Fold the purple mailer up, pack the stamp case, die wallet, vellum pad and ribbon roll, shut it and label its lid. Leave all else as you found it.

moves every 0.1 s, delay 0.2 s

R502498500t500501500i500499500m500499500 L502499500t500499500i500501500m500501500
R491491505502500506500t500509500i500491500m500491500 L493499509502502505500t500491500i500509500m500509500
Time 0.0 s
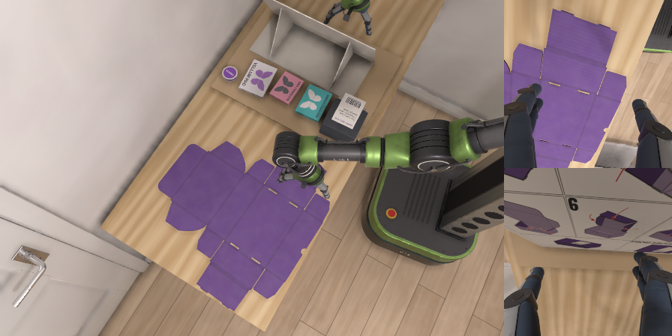C570 R586798486500600500408500539126t500425646i512574647m488574647e646712463 L543806345500600500592500461126t500575645i512426647m488426647e609722342

R474480514504500514500t500512500i500488500m500488500 L481500524506506512500t500488500i500512500m500512500
R463469522507500523500t500511499i500489499m500489499 L470499538509509519500t500489500i500511500m500511500
R461459526509499528500t500510499i500490499m500490499 L466497546511510522500t500489500i500511500m500511500
R470451524510499531500t500511500i500489500m500489500 L466494549512510523500t500489500i500511500m500511500
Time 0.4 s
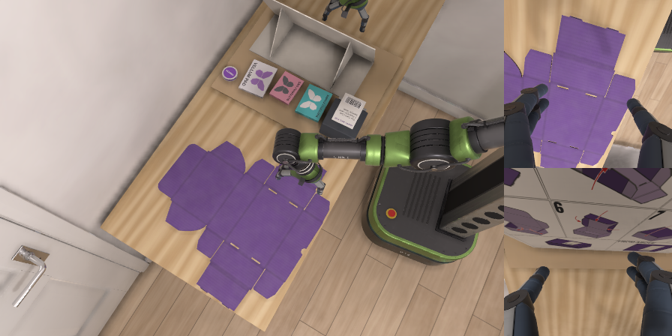C570 R581794489491600503408491538111t500435646i512563647m488563647e647713463 L539806349492600504590509458112t500565646i512436647m488436647e610722343

R483445519511499532500t500505500i500499500m500499500 L467491550512509523500t500489500i500511500m500511500
R499440512512499531500t500511501i500492501m500492501 L469487550512509522500t500496500i500503500m500503500
R512436505512498530500t500504500i500496500m500496500 L471484550512509522500t500484500i500512500m500512500
R523435500512498528500t500504500 L473481550512509522500t500497500i500502500m500502500
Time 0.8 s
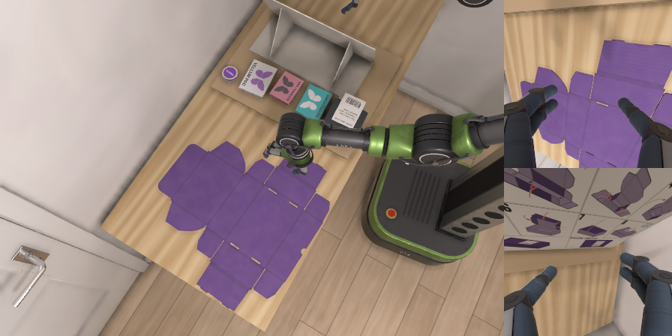C570 R570778497457589513418455534092t500445646i512555647m488555647e657723461 L526805366468593519579537451086t500552646i512449647m488449647e613724347

R529436495511498526500t500503500i500498500m500498500 L475478550512509522500t500484498i500514499m500514499
R531436491511499524500t500517499i500488500m500488500 L477475550512509522500t500505500i500498500m500498500
R530437489511499522500t500501500i500499500m500499500 L479472550512509521500t500506500
R524449491509499517500t500495500i500501500m500501500 L485477539510507517500
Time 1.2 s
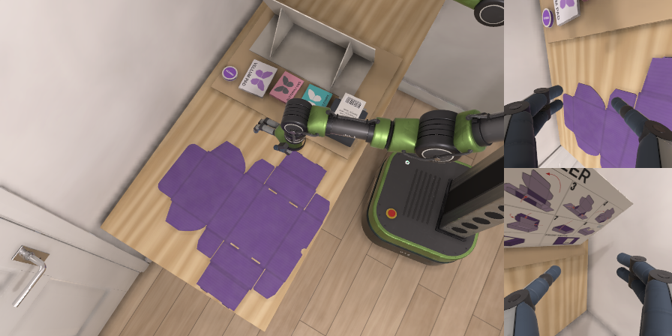C570 R576755498430568523437427525080t500452646i512549647m488549647e675735455 L516798384449578535561562450065t500540645i512458647m488458647e616726350

R515470494 L492485523
hold
hold
R500499499500500501500
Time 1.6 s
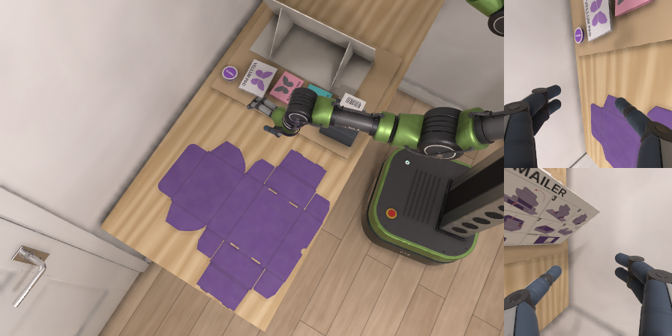C570 R583740495419552528451415517079t500452646i512547647m488547647e686740450 L511791396439565546545576453079t500549646i512453647m488453647e618727352

hold
hold
hold
R502500500
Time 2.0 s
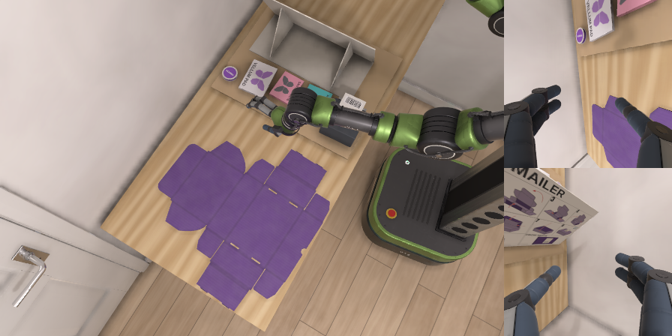C570 R583739495419551528451414517079t500451646i512548647m488548647e686740450 L510791397439564547545576453079t500549646i512453647m488453647e618727352

R502499500 L502499499
R502499500 L502498499
hold
hold
hold
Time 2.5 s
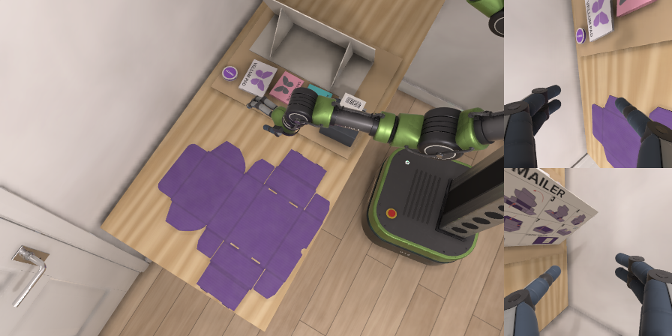C570 R583739495419551528452414517079t500451646i512548647m488548647e687740450 L511791396439564547545576454079t500549646i512453647m488453647e618727352

hold
B500504500
B499510499
B498517497
B498524497
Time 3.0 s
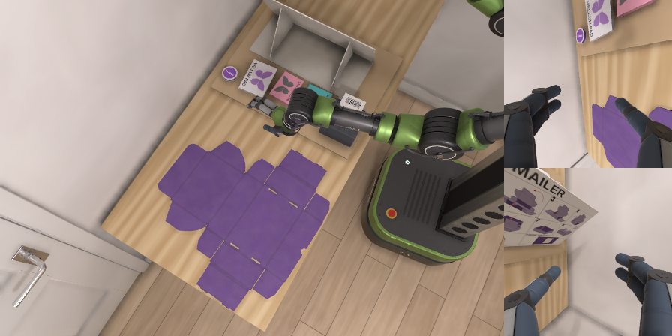C570 R583739495419551528452414517079t500451646i512548647m488548647e687740449 L511790396439564547545576453079t500549646i512453647m488453647e618728351

B498531496
B497537495
B496542495
B496547495
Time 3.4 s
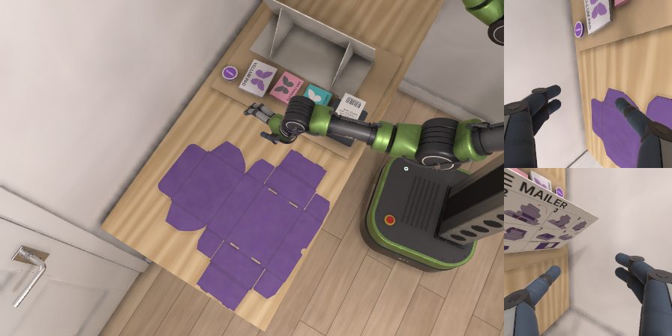C570 R581739487419551528452414517079t500451646i512548647m488548647e684740440 L508790389439564547544576453079t500549646i512453647m488453647e615728343

B496551493
B495556492
B495560492
B495563492
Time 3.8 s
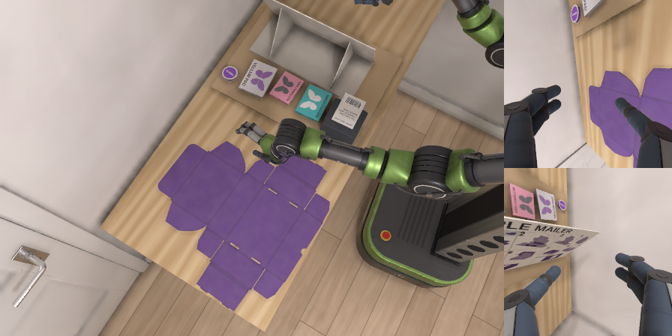C570 R577739470420551530452414518079t500451646i512548647m488548647e679740421 L502790373440564548543576452079t500549646i512453647m488453647e608728325

B495565492
B494567492
B494568492
B494568491
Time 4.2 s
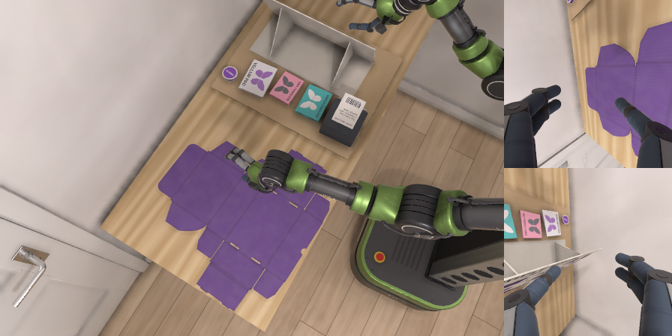C570 R571739447420551532452414519079t500451646i512548647m488548647e671740396 L493790352442564550542576451079t500549646i512453647m488453647e598728302

B495568491
B495567492
B494566492
B494563492
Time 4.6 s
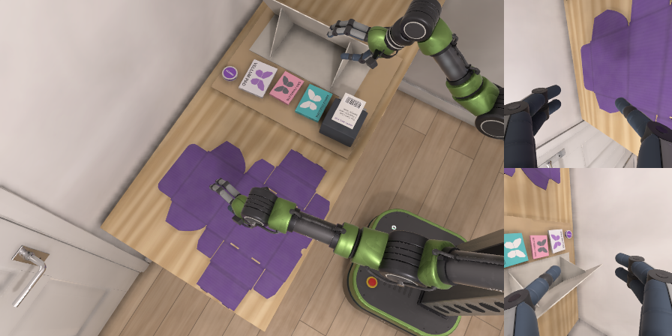C570 R563739422421551534453414521079t500451646i512548647m488548647e663740369 L483790329443564551541576450079t500549646i512453647m488453647e587728276

B495560492
B496557493
L502499501 B496553493
B496548494
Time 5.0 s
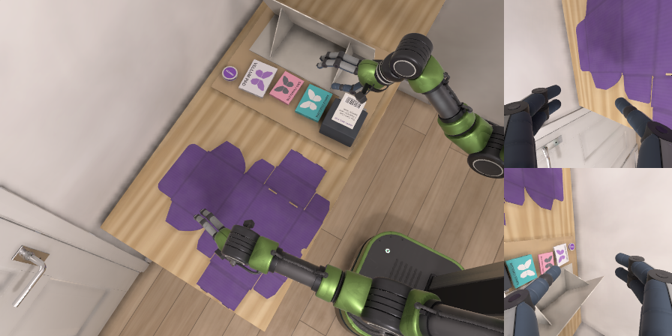C570 R555739398422551536453414522079t500451646i512548647m488548647e654740343 L473791308444564553540576449079t500549646i512453647m488453647e576728253

R502500501 B496542495
B497537495
B497531496
B498525497
